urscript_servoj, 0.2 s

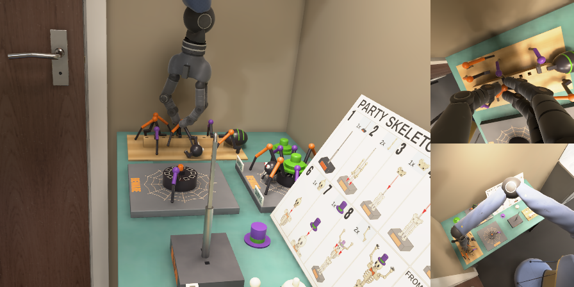R joints 96 19 -124 78 -55 17 -145, 875 -83 886, -5 11 -99, 44 -89 -12, 2, tips 0 -13 177, 15 13 179, -15 10 177. Torso joints 807. Base. Camera 20 -826 1276, 75 55 -37, 61 -79 8
servoj([1.6767, 0.3298, -2.1668, 1.3638, -0.9588, 0.2976, -2.5224])
rq_move(252)
set_thumb([0.000, -0.013, 0.177])
set_index([0.015, 0.013, 0.179])
set_middle([-0.015, 0.010, 0.177])
set_torso([0.807])
set_base([0.000, 0.000, 0.0000])

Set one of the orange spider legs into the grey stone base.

servoj([1.6846, 0.4182, -2.1316, 1.4622, -0.8759, 0.2245, -2.5186])
rq_move(254)
set_thumb([0.000, -0.010, 0.176])
set_index([0.015, 0.009, 0.177])
set_base([0.000, 0.000, 0.0002])
